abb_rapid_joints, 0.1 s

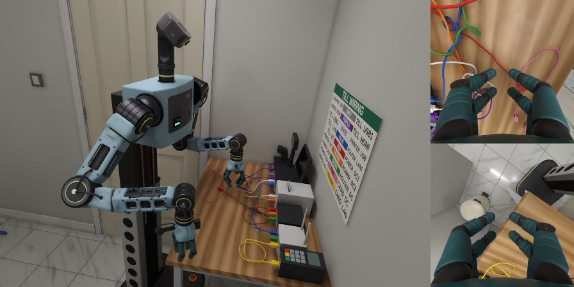R joints -26 41 2 128 37 -95 -110, 296 -315 98, 0 0 -100, -68 73 0, 22, tips 18 -19 131, 19 19 131, -19 19 131, -19 -19 131. L joints -17 -5 -9 125 -7 -108 26, 316 175 89, 1 -1 -100, -93 -36 0, 19, tips 19 18 131, 19 -18 131, -19 -17 131, -19 18 131. Torso joints 871. Base. Camera 593 -903 798, -31 86 -41, 93 36 6
T_ROB_R: MoveAbsJ [-25.6,41.2,1.7,128.3,37.4,-95.4,-110.1], vmax, fine, tool0;
T_ROB_R: g_MoveTo 22.2;
T_ROB_R: Set_thumb [18.5,-19.0,131.0];
T_ROB_R: Set_index [18.6,19.4,130.7];
T_ROB_R: Set_middle [-18.6,19.2,131.0];
T_ROB_R: Set_ring [-18.6,-19.0,131.1];
T_ROB_L: MoveAbsJ [-17.0,-5.2,-9.3,124.7,-7.5,-107.8,25.9], vmax, fine, tool0;
T_ROB_L: g_MoveTo 19.3;
T_ROB_L: Set_thumb [18.5,17.9,131.1];
T_ROB_L: Set_index [18.6,-17.6,130.7];
T_ROB_L: Set_middle [-18.6,-17.3,131.3];
T_ROB_L: Set_ring [-18.6,17.7,131.1];
Set_torso [871.1];
Set_base [0.0,0.0,0.0];

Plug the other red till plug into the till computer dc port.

T_ROB_R: g_MoveTo 22.6;
T_ROB_R: Set_thumb [18.4,-19.6,130.9];
T_ROB_R: Set_index [18.6,20.1,131.0];
T_ROB_R: Set_middle [-18.6,19.1,131.1];
T_ROB_R: Set_ring [-18.6,-19.6,130.9];
T_ROB_L: MoveAbsJ [-27.3,-10.0,-5.6,129.9,-12.0,-102.7,43.6], vmax, fine, tool0;
T_ROB_L: g_MoveTo 19.0;
T_ROB_L: Set_thumb [18.5,18.2,131.4];
T_ROB_L: Set_index [18.6,-18.0,130.8];
T_ROB_L: Set_middle [-18.6,-17.3,131.6];
T_ROB_L: Set_ring [-18.6,17.4,131.0];
